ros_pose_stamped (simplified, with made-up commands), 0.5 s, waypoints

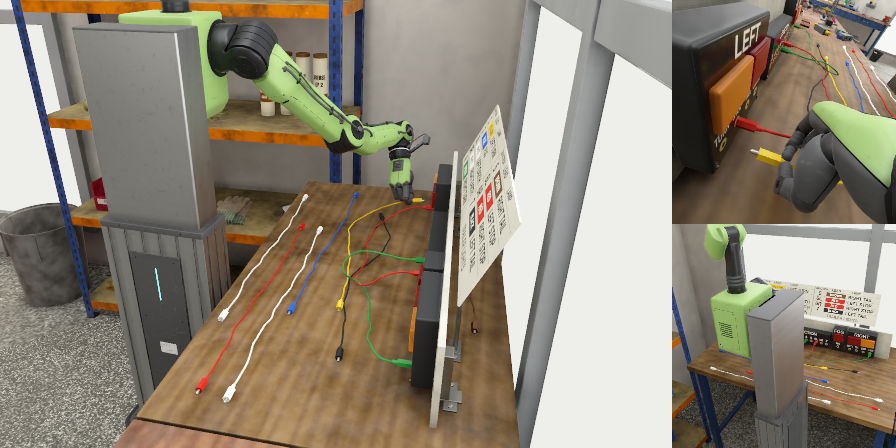R 404 -506 35, 0 -29 -96, -100 7 -2, 0, tips 17 38 106, 19 54 108, 7 45 63, -11 43 55. Base. Camera -1103 -698 697, 87 24 -44, 27 -96 0
pose: {position: {x: 0.4044, y: -0.5058, z: 0.0351}, orientation: {x: 0.675, y: -0.723, z: 0.105, w: 0.099}}
gripper: {position: 0.0000}
thumb: {thumb_x: 0.0166, thumb_y: 0.0384, thumb_z: 0.1061}
index: {index_x: 0.0188, index_y: 0.0542, index_z: 0.1078}
middle: {middle_x: 0.0067, middle_y: 0.0448, middle_z: 0.0627}
ring: {ring_x: -0.0107, ring_y: 0.0434, ring_z: 0.0555}
base: {forward: 0.0000, left: 0.0000, turn_left: 0.000}

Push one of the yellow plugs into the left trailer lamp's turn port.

pose: {position: {x: 0.4072, y: -0.5211, z: 0.0347}, orientation: {x: 0.675, y: -0.729, z: 0.078, w: 0.083}}
thumb: {thumb_x: 0.0177, thumb_y: 0.0444, thumb_z: 0.1032}
index: {index_x: 0.0194, index_y: 0.0491, index_z: 0.1047}
middle: {middle_x: 0.0067, middle_y: 0.0446, middle_z: 0.0628}
ring: {ring_x: -0.0107, ring_y: 0.0435, ring_z: 0.0555}
